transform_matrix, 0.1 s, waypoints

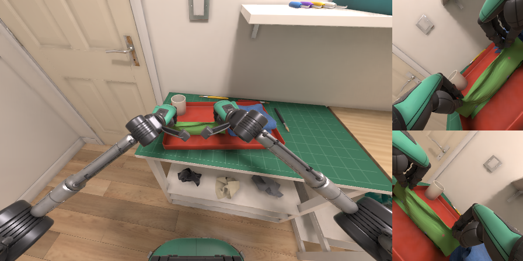R 562 -86 101, 43 0 -90, 87 26 42, 0, tips 14 40 123, 20 48 125, 5 48 125, -13 47 121, -28 49 109. L 564 96 82, 42 0 -91, -88 22 -41, 0, tips 13 -40 125, 22 -50 126, 1 -50 126, -13 -47 122, -28 -49 109. Base. Head 0 36. Camera 169 0 457, 68 0 -73, 0 -100 0
right matrix: -0.235 0.870 0.433 0.562 0.966 0.260 0.002 -0.086 -0.111 0.418 -0.902 0.101; gripper: 0.000; thumb: 0.014 0.040 0.123; index: 0.020 0.048 0.125; middle: 0.005 0.048 0.125; ring: -0.013 0.047 0.121; little: -0.028 0.049 0.109
left matrix: -0.200 -0.884 0.423 0.564 -0.975 0.221 -0.001 0.096 -0.093 -0.413 -0.906 0.082; gripper: 0.000; thumb: 0.013 -0.040 0.125; index: 0.022 -0.050 0.126; middle: 0.001 -0.050 0.126; ring: -0.013 -0.047 0.122; little: -0.028 -0.049 0.109
base: 0.000 0.000 0.000
head: 0.001 0.628

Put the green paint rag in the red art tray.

right matrix: -0.240 0.875 0.421 0.562 0.965 0.263 0.003 -0.087 -0.109 0.407 -0.907 0.097; thumb: 0.019 0.067 0.110; index: 0.019 0.032 0.117; middle: 0.005 0.040 0.120; ring: -0.013 0.048 0.121
left matrix: -0.202 -0.889 0.410 0.564 -0.975 0.222 0.000 0.096 -0.091 -0.400 -0.912 0.078; thumb: 0.019 -0.073 0.109; index: 0.019 -0.031 0.116; middle: 0.005 -0.039 0.121
